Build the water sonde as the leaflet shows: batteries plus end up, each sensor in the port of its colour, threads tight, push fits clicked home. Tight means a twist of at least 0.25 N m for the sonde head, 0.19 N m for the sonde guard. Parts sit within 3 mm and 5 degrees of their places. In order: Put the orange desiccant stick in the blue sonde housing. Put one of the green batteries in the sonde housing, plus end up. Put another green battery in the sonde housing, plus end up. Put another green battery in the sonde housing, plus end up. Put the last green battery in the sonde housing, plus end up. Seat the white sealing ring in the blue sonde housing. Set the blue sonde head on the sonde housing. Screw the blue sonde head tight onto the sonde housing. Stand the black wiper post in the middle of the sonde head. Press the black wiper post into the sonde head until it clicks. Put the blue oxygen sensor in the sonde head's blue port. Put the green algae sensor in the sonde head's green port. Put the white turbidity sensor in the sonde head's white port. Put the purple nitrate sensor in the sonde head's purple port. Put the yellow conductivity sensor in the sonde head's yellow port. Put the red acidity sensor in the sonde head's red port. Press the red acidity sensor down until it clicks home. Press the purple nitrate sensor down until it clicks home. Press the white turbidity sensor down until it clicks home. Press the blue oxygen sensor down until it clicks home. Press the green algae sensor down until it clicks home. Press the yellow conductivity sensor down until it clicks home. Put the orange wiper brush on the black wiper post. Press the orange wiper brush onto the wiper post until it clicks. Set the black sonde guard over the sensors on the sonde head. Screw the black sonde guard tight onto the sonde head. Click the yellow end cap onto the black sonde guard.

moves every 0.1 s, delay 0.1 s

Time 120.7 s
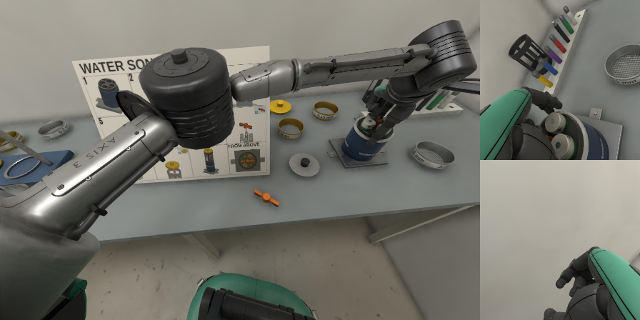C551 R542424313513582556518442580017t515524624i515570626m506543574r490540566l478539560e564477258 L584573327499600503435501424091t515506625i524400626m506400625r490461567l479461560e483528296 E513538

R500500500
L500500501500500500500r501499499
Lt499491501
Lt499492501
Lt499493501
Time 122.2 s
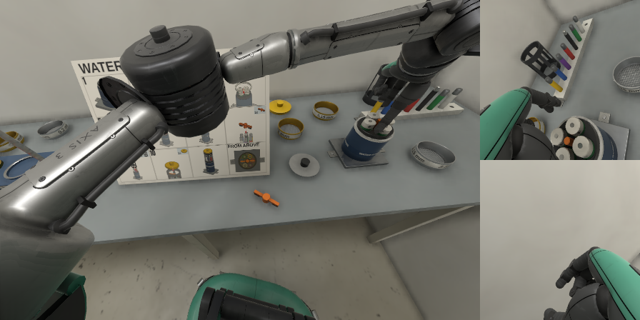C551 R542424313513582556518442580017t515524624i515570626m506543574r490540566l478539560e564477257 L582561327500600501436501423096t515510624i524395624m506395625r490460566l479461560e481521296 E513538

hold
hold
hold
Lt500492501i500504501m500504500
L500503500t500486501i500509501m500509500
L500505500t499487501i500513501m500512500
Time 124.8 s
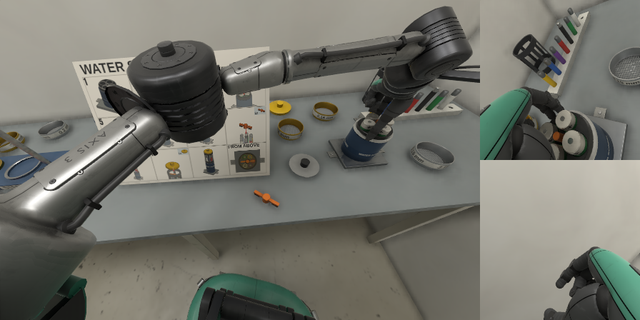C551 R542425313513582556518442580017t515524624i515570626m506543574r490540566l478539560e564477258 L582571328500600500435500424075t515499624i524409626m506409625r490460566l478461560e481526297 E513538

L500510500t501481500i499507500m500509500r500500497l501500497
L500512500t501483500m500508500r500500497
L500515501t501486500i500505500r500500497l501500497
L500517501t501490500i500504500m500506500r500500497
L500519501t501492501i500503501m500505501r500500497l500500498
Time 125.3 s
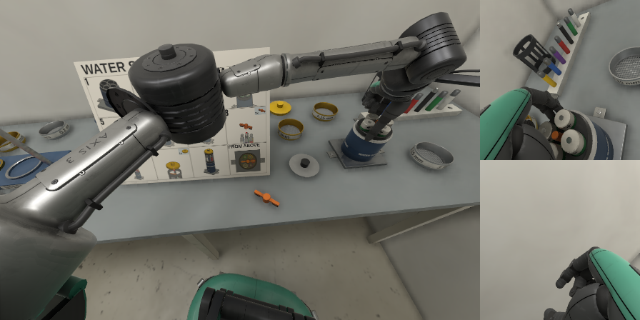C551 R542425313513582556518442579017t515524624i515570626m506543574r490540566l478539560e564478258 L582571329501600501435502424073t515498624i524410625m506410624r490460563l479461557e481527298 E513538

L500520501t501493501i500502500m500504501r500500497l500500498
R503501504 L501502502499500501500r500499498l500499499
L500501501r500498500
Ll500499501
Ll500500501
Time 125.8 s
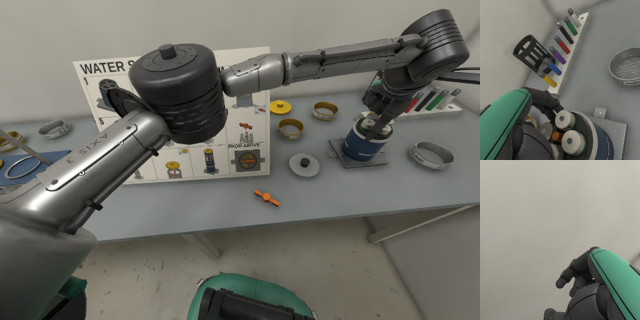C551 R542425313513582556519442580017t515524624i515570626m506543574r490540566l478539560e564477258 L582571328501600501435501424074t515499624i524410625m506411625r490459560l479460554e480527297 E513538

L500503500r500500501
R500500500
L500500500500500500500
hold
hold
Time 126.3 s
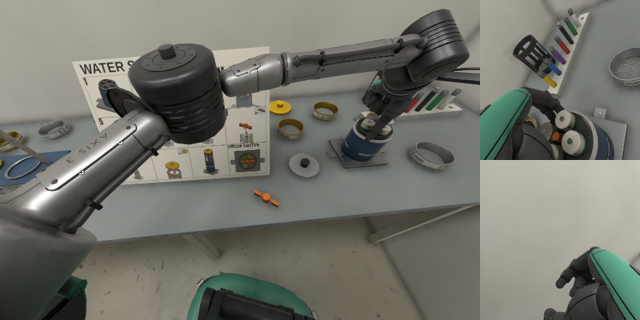C551 R542425313513582556518442580017t515524624i515570626m506543574r490540566l478539560e564477258 L582571328501600501435501424074t515499624i524410625m506410625r490459561l478460555e480527298 E513538

hold
L500500500
hold
Lt500493500m500503500r500500501l500500501
hold
Lt500494500i500501500m500502500
Lt500498500m500501500
Lt500501500i500499500m500499500r500500499l500500499
hold
Lt500502500i500498500m500498500
Lt500502500i500497500m500497500
Lt500504500i500494500m500494500
Lt500504500i500494500m500494500r500500502l500500502
Lt500501500r500501503
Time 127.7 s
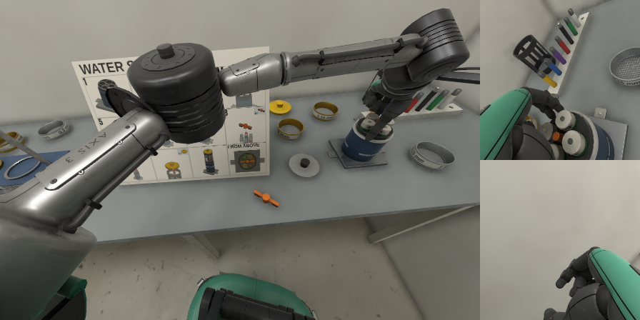C551 R542425313513582556518442580017t515524624i515570626m506543574r490540566l478539560e564477258 L582571328501600501435501424082t515503624i524406625m506406625r490459561l478460555e480527297 E513538

Lr500501504
Lr500500502l501500502
L500501500r500500502l501501503
L499503500499499501500
hold
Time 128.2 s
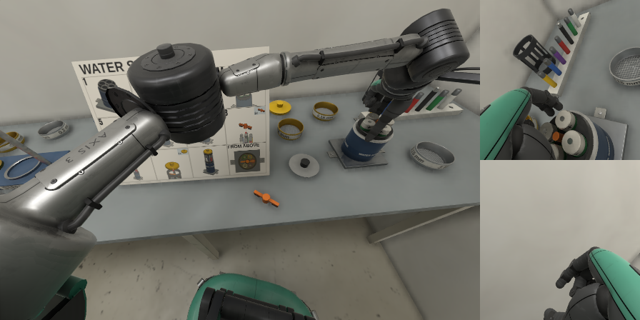C551 R542425313513582556518442580017t515524624i515570626m506543574r490540566l478539560e564477258 L582571328501600501435501424086t515504624i524402625m506402625r490460565l479460559e480527297 E513538

hold
L500488500
L500473500500501501500
L497457502500500501500e501476496
L491450505499498500500e497468497
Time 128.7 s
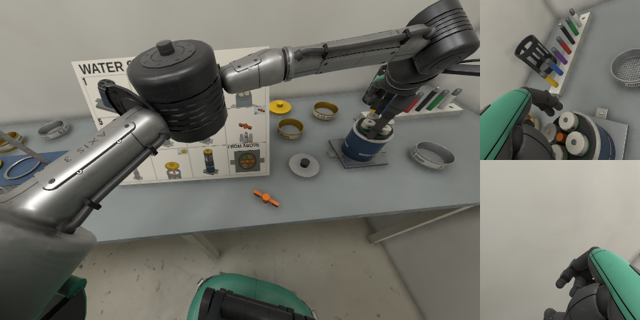C551 R542425313513582556518442580017t515524624i515570626m506543574r490540566l478539560e564477258 L581567328500600500435500424086t515504624i524402625m506402625r490460566l479461560e481525297 E513538

L481449511500496500500e488468500
L471454516500495500500e480471504
L464461519500494500500t500506500i500495500m500494500e473474506
L459466521499492500500t500509499i500492499m500491500e470480507
L456469521500492500500t500507499e468483507
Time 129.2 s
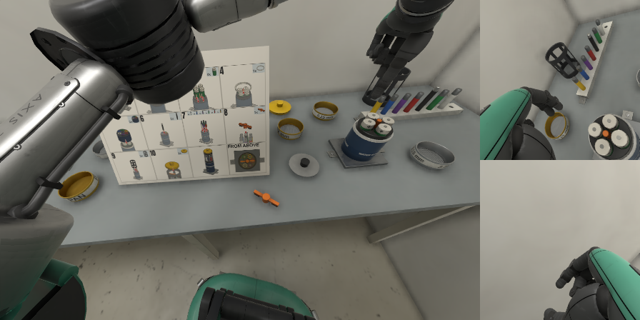C551 R542425313513582556518442580017t515524624i515570626m506543574r490540566l478539560e564477258 L571544334499600500441499419090t515506624i524400625m506401625r490460566l479461560e474510298 E513538

L454474520500491500500e466489507
L452476520500491500500e466489506
L451480520500491501500e466491504
L449482520500491501500e466492503
L449483519499491501500e465495501
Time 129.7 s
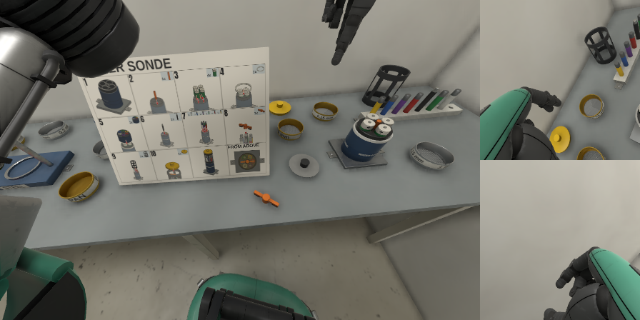C551 R542425313513582556518442580017t515524624i515570626m506543574r490540566l478539560e564478258 L545530346500600500455500411096t515513623i524395624m506394625r490460566l479461560e452503301 E513538

L448484519499490500500e466495500
L448486518500490500500
L446488518500490501500
L446490517500490501500
L446491516500490501500
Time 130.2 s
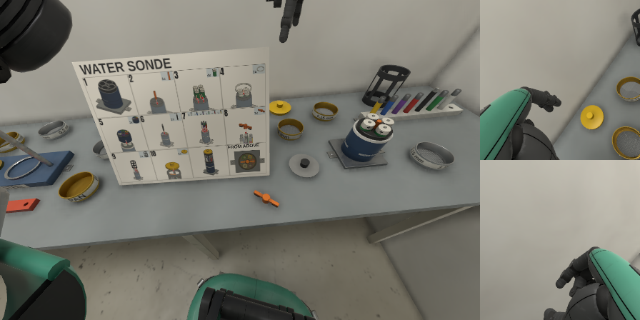C551 R542425313513582556518442580017t515524624i515570626m506543574r490540566l478539560e564478258 L521523355500600499470499405096t515513623i524395624m506394625r490460566l479461560e438502301 E513538

L446492515500490500500e467500493
L445493514500491500500e468500492
L445494514500491500500e469501491
L445495513500490501500
L444497512500490501500
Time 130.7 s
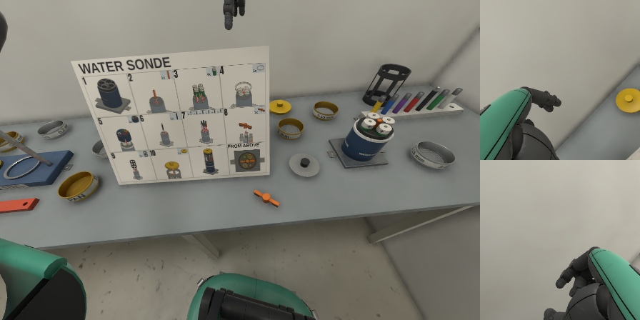C551 R542425313513582556518442580017t515524624i515570626m506543574r490540566l478539560e564477258 L493519363500600500486500401096t515513623i524395624m506394625r490460566l479461560e421503298 E513538

L444499511500490501500
L444500511500490500500
L444501510500490500500e475506488
L444502510500490500500e477503487
L444503509500490501500
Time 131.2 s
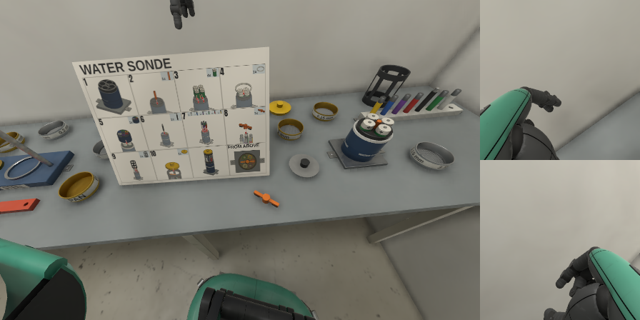C551 R542425313513582556518442580017t515524624i515570626m506543574r490540566l478539560e564477258 L465519369500600500504500400096t515513623i524395624m506394625r490460566l479461560e408506293 E513538

L444504508500490501500
L444507506500490501500
L444508506500490500500
L444510505500490500500
L444511505500490500500e483507486
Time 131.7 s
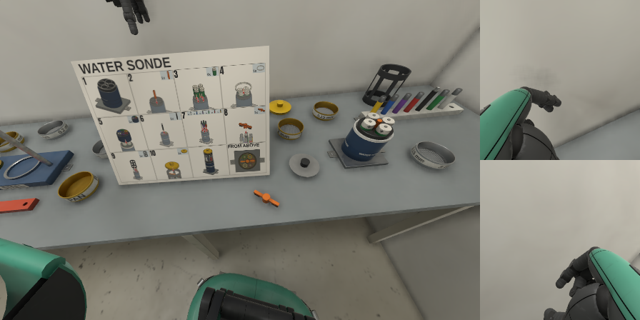C551 R542425313513582556518442580017t515524624i515570626m506543574r490540566l478539560e564477258 L436522373499600499521500402096t515513623i524395624m506394625r490460566l479461560e397510287 E513538

L445514504500491501500
L445516503500491501500
L446520502500491500500
L448521501500491500500
L449525500500491501500
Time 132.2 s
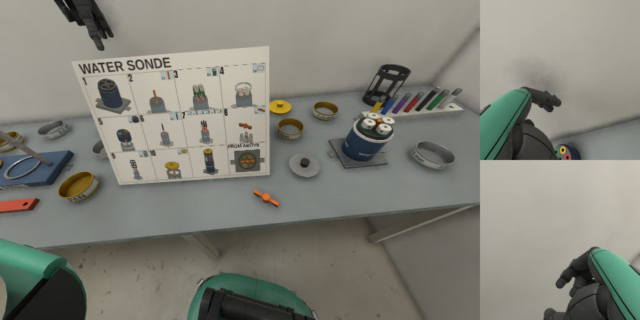C551 R542425313513582556518442580017t515524624i515570626m506543574r490540566l478539560e564477258 L408529376500600499537499407096t515513623i524395624m506394625r490460566l479461560e389515280 E513538

L451528499500491501500
L453532498501492500500
L457536497501493500500
L461541497500493501500
L466545497500494501500
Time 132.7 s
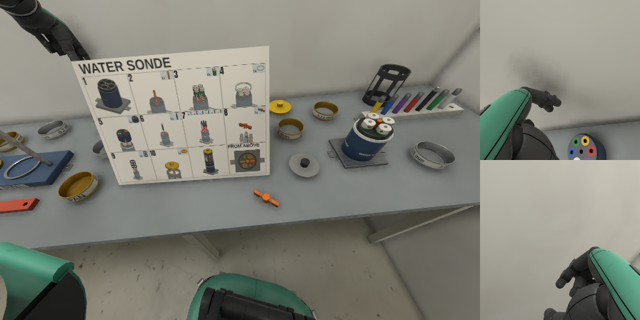C551 R542425313513582556518442580017t515524624i515570626m506543574r490540566l478539560e564477258 L384544376500600500550500413096t515513623i524395624m506394625r490460566l479461560e383522274 E513538

L473547497500495500500e492509489
L480549498e494508490
L488543498501498500500
L494536498
L498521499
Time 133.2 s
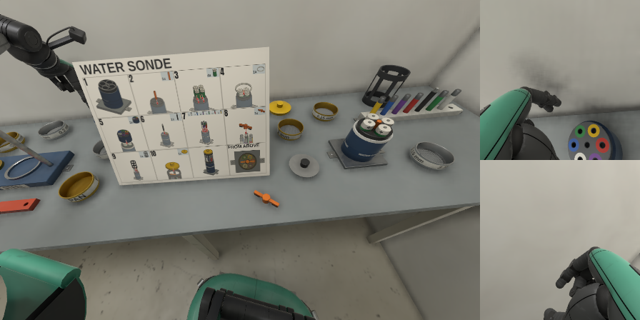C551 R542425313513582556518442580017t515524624i515570626m506543574r490540566l478539560e564478258 L371568375499600499556500417096t515513623i524394624m506394625r490460566l479461560e380528270 E513538

L500509500
hold
hold
hold
hold
L506507500
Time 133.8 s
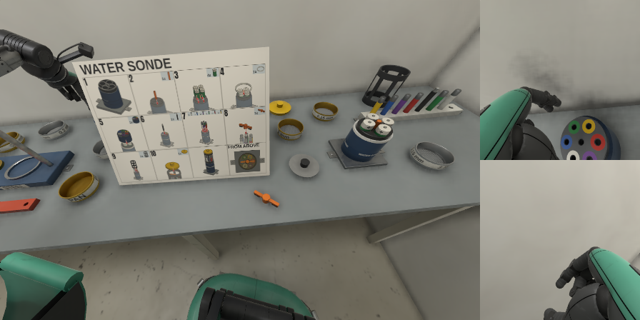C551 R542425313513582556518442580017t515524624i515570626m506543574r490540566l478539560e564478258 L370574375499600500557500418096t515513623i524394624m506394625r490460566l479461560e379529269 E513538

L511514499
L510521499
L504523500
L501523500
L500519500t500497501i500506501m500503500
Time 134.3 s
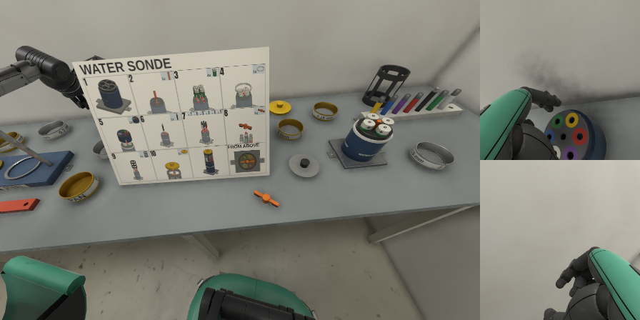C551 R542425313513582556518442580017t515524624i515570626m506543574r490540566l478539560e564478258 L374584375499600500557500418096t515513623i524394624m506394625r490460566l479461560e379531269 E513538

L500511499500499499500t500495501i500509501m500505500
Lt500496501m500505500
L500500500t500495501i500506500m500505500
Lt500494500i499500500m500505500
Lm500505500
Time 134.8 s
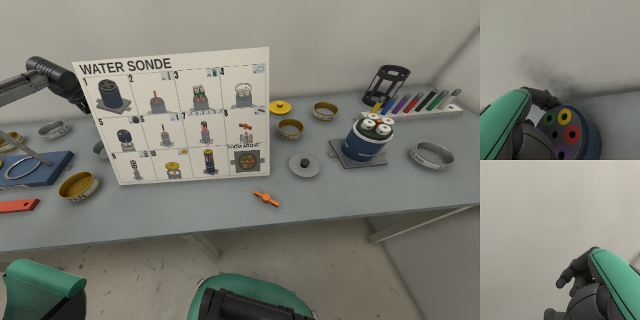C551 R542425313513582556518442580017t515524624i515570626m506543574r490540566l478539560e564478258 L374587375500600500557500418087t515505625i524404625m506401625r490460566l479461560e380531269 E513538

Lt500496500i500498500m500505500
Lt500501500m500505500
Lt500495501i500503501m500502501
Lt500486501i500507501m500504500r500500498l500500498
Lt501478501i499510501m500507500r500500497
Lt501479501i499509501m500510500l501500497
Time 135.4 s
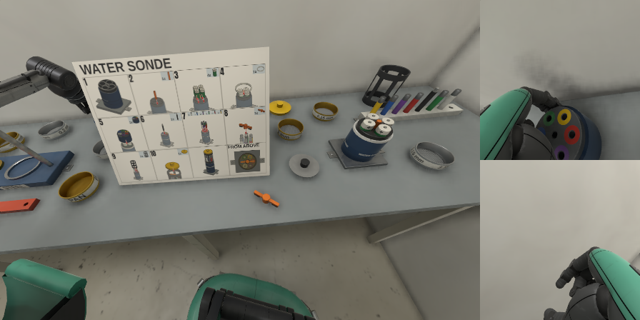C551 R542425313513582556518442580017t515524624i515570626m506543574r490540566l478539560e564478258 L374587375500600500557500418082t515501625i524405626m506404625r491460565l479461559e380531269 E513538

Li499510501m500511500r500500497
L500497500r500500497l501499497
L501485500500501500500t500481500
L502469500r499500497l500500498
L505454500501501500500l500500498
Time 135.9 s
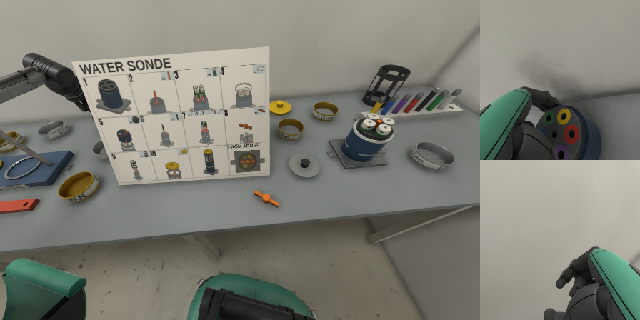C551 R542425313513582556518442580017t515524624i515570626m506543574r490540566l478539560e564477258 L374584375500600499557499418080t515500625i524405626m506404625r491460560l479460555e380531269 E513538

L509446500500502500500r500499497l500500498
L514444500500504500500
L518445500500505500500l500499498e503488505
L523448500500507500500e504487506
L527449499500508500500r499499499e505487507
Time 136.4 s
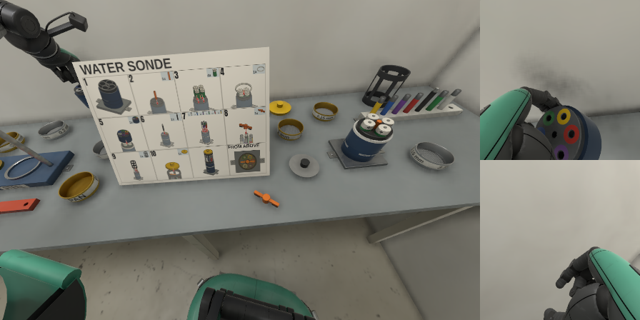C551 R542425313513582556518442580017t515524624i515570626m506543574r490540566l478539560e564478258 L380558375500600500552500415080t515500625i524405626m506404625r491459557l479460552e380527270 E513538

L532453497500509500500e506488509
L535454496500510500500e508487508
L538458494499512500500r500498499l500499499e507488507
L540460493500513500500e508487509
L544463491500513500500e508487508
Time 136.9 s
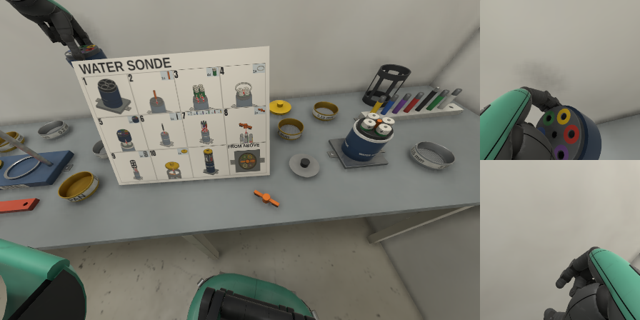C551 R542425313513582556518442580017t515524624i515570626m506543574r490540566l478539560e564477258 L397535373500600500536500407080t515500625i524405626m506404625r490457556l478459551e383520274 E513538

L545467489500514500500
L546470487500515500500
L547472485500516499500
L548475482499516499500
L549478480499517500500
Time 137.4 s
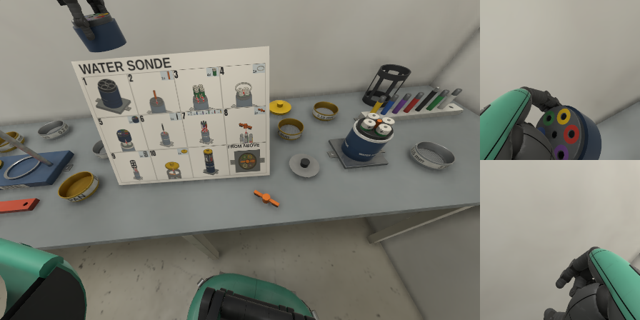C551 R542425313513582556518442580017t515524624i515570626m506543574r490540566l478539560e564477258 L422518365500600500508500400080t515500625i524405626m506404625r490457556l478458550e388514278 E513538

L549481477500517500500e506489503
L548483475500517500500
L547486473500517499500
L547489471500518499500
L546492469500518499500
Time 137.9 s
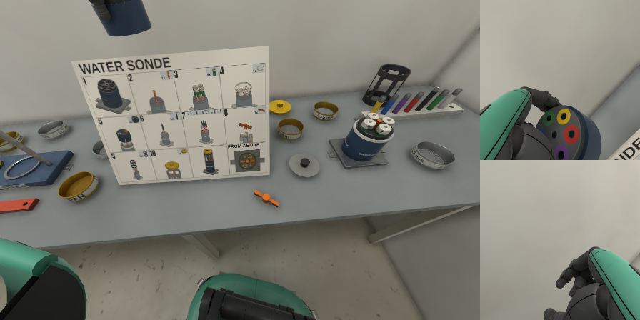C551 R542425313513582556518442580017t515524624i515570626m506543574r490540566l478539560e564477258 L444511354500600500481500402080t515500625i524405626m506404625r490457556l478458550e390510279 E513538

L545494467499518500500
L544498465499517500500e504494502
L543501463500517499500
L540504461500517499500
L538509460499517499500
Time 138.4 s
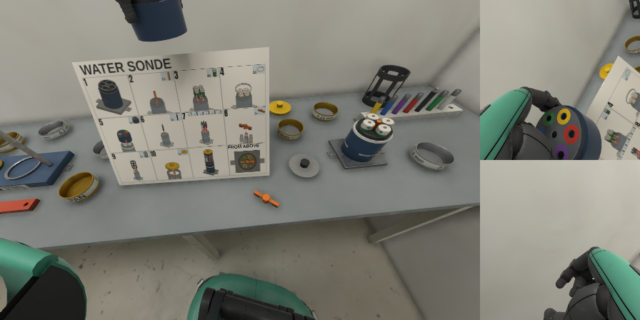C551 R542425313513582556518442580017t515524624i515570626m506543574r490540566l478539560e564478258 L469511334500600500449500414080t515500625i524405626m506404625r490457556l478458550e392509281 E513538

L534516461499515500500
L529521464500513499500
L520524473500509499500e494506496
L511523483499506499500
L504516493
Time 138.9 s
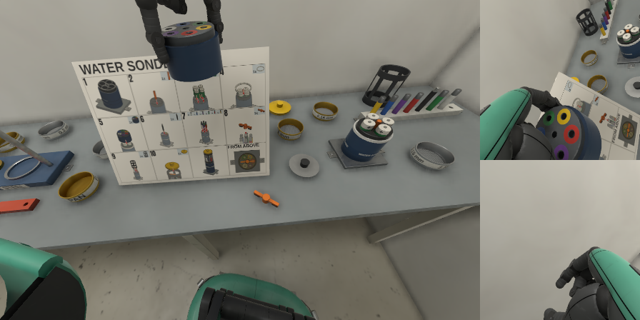C551 R542425313513582556518442580017t515524624i515570626m506543574r490540566l478539560e564477258 L481521318500600500433500426080t515500625i524405626m506404625r490457556l478458550e391511280 E513538

hold
L500500500500500500500
hold
hold
B501496500
Lt499481500m501511499 B502488500
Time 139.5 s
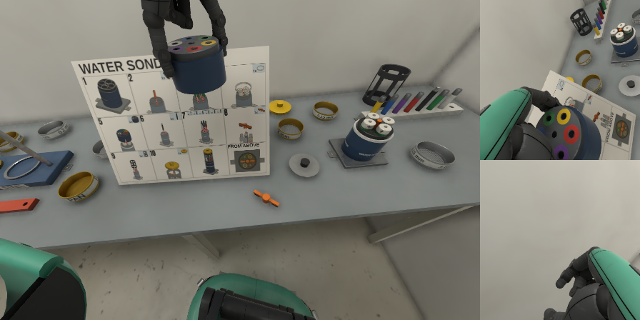C551 R542425313513582556518442580017t515524624i515570626m506543574r490540566l478539560e564477258 L482523318500600500432500427080t515500625i524405626m506404625r490457556l478458550e391511280 E513538

B504478499
B505469499
B507461499
B508453499
B509447499
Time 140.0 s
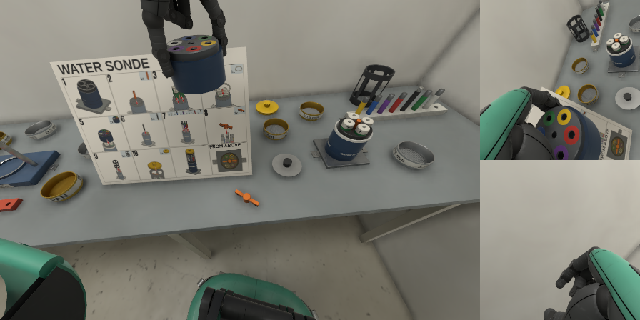C551 R542425313513582556518442580017t515524624i515570626m506543574r490540566l478539560e562477258 L481523318500600500432500426080t514500624i524405626m506405625r490457556l478458550e388511280 E513538

B510441498
B511436498
Lt502481501m500510500 B512431498
B512428499
B513426498
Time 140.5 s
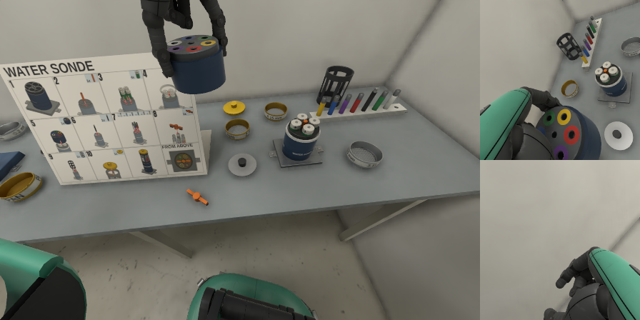C551 R542425313513582556518442580017t515524624i515570626m506543574r490540566l478539560e560477258 L481523318500600500432500426080t514500624i524405626m506404625r490457556l478458550e387511280 E513538

B513426498
B513426498
B512428498
B512430498
B511435498
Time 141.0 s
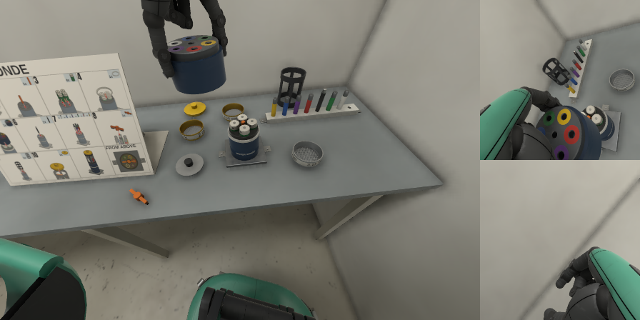C551 R542425313513582556519442580017t515524624i515570626m506543574r490540566l478539560e560477258 L481523318500600500432499426080t515500625i524405626m506404625r490457556l478458550e387511280 E513538

B510440499
B509446499
B509452499
L498499500 B507460498
B505468499
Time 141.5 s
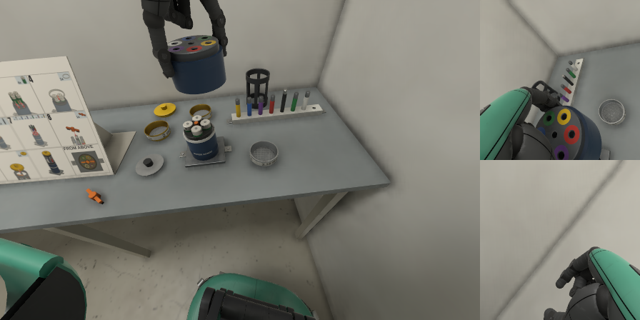C551 R542425313513582556519442580017t515524624i515570626m506543574r490540566l478539560e561477258 L481523318500600500432499426080t515500625i524405626m506404625r490457556l478458550e388511280 E513538

B504477499
B503486500
hold
hold
hold
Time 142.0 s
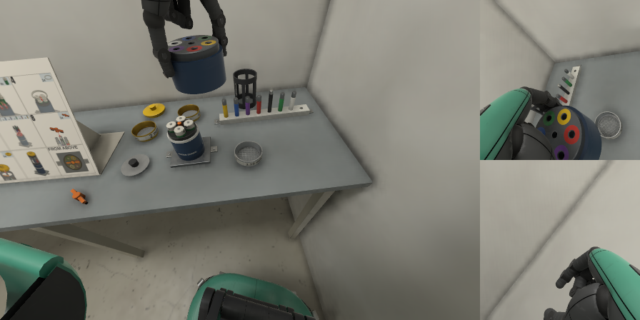C551 R542425313512582556519442580017t515524624i515570626m506543574r490540566l478539560e563477257 L481523318500600500432499426080t515500625i524405626m506404625r490457556l478458550e390511280 E513538

hold
hold
hold
hold
hold
